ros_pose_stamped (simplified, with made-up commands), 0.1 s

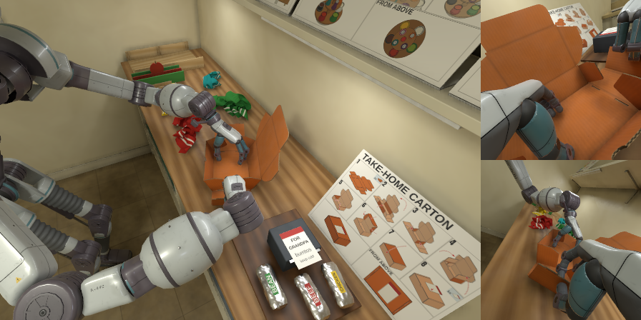R 766 -154 923, 0 27 -96, 1 96 27, 0, tips 26 46 133, 34 66 136, 8 54 85. L 764 92 885, -1 -22 -98, -97 26 -4, 72, tips 22 -12 153, 30 -104 155, 6 -104 154. Base. Camera 748 -696 1659, 5 71 -70, 100 -6 2
right_pose: {position: {x: 0.7657, y: -0.1535, z: 0.9228}, orientation: {x: -0.002, y: -0.991, z: -0.136, w: 0.003}}
right_gripper: {position: 0.0000}
right_thumb: {thumb_x: 0.0258, thumb_y: 0.0459, thumb_z: 0.1326}
right_index: {index_x: 0.0342, index_y: 0.0657, index_z: 0.1360}
right_middle: {middle_x: 0.0085, middle_y: 0.0542, middle_z: 0.0848}
left_pose: {position: {x: 0.7638, y: 0.0924, z: 0.8852}, orientation: {x: 0.603, y: -0.790, z: 0.083, w: 0.072}}
left_gripper: {position: 0.0718}
left_thumb: {thumb_x: 0.0215, thumb_y: -0.0116, thumb_z: 0.1532}
left_index: {index_x: 0.0296, index_y: -0.1038, index_z: 0.1549}
left_middle: {middle_x: 0.0057, middle_y: -0.1038, middle_z: 0.1544}
base: {forward: 0.0000, left: 0.0000, turn_left: 0.000}

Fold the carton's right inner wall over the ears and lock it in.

right_pose: {position: {x: 0.7670, y: -0.1356, z: 0.9432}, orientation: {x: -0.003, y: -0.999, z: -0.053, w: 0.004}}
right_thumb: {thumb_x: 0.0260, thumb_y: 0.0556, thumb_z: 0.1279}
right_index: {index_x: 0.0304, index_y: 0.0540, index_z: 0.1278}
right_middle: {middle_x: 0.0084, middle_y: 0.0543, middle_z: 0.0819}
left_pose: {position: {x: 0.7632, y: 0.0938, z: 0.8671}, orientation: {x: 0.601, y: -0.791, z: 0.094, w: 0.064}}
left_gripper: {position: 0.0789}
left_thumb: {thumb_x: 0.0148, thumb_y: -0.0050, thumb_z: 0.1530}
left_index: {index_x: 0.0296, index_y: -0.1041, index_z: 0.1549}
left_middle: {middle_x: 0.0057, middle_y: -0.1050, middle_z: 0.1553}
base: {forward: -0.0001, left: 0.0001, turn_left: 0.000}
